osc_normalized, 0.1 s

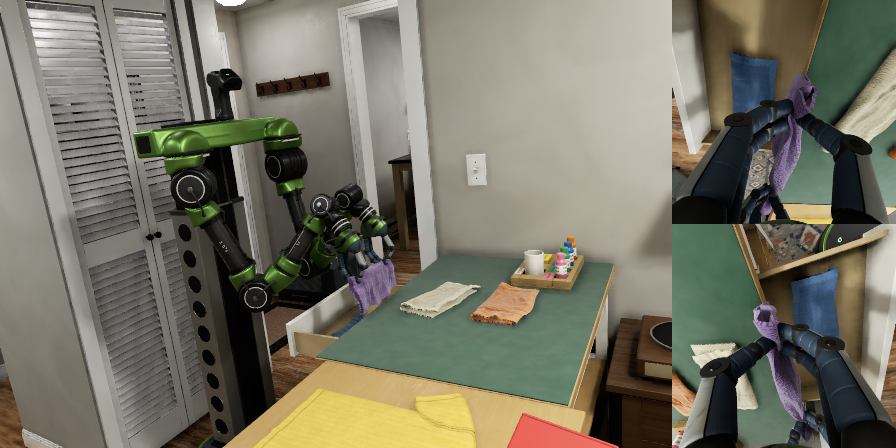R 453 3 929, 5 -1 -100, -98 18 -5, 0, tips 0 -17 144, 12 -1 145, -12 2 145. L 451 172 930, 6 0 -100, 99 13 6, 3, tips 0 21 144, 12 1 145, -12 0 145. Base. Camera 1272 -1256 1437, -55 81 -22, 83 54 -12

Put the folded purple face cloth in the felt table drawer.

[0.000, 0.001, -0.045, -0.003, -0.009, 0.001, 1.00, 0.000, 0.000, 0.000, 0.000, 0.000, 0.000, 0.000, 0.000, 0.000, 0.002, -0.001, -0.042, -0.001, -0.016, -0.001, 1.00, 0.000, 0.000, 0.000, 0.000, 0.000, 0.000, 0.000, 0.000, 0.000, 0.000, 0.000, 0.000]
